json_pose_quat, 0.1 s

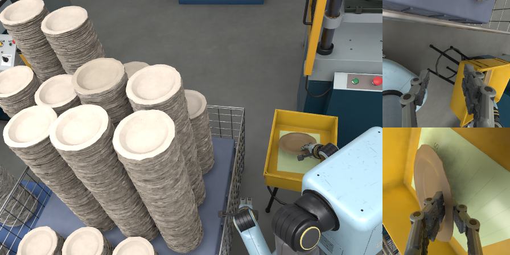R 449 -279 514, 62 -14 -77, -76 16 -63, 5. L 330 192 643, 44 -37 -82, 63 -53 57, 55. Camera -132 559 1944, 58 -25 -78, -53 -84 -13
{"right": {"position": [0.449, -0.279, 0.514], "rotation": [0.211, -0.592, 0.732, -0.263], "gripper": 0.005}, "left": {"position": [0.330, 0.192, 0.643], "rotation": [0.273, 0.864, 0.403, 0.127], "gripper": 0.055}}

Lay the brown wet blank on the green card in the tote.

{"right": {"position": [0.449, -0.279, 0.507], "gripper": 0.000}}
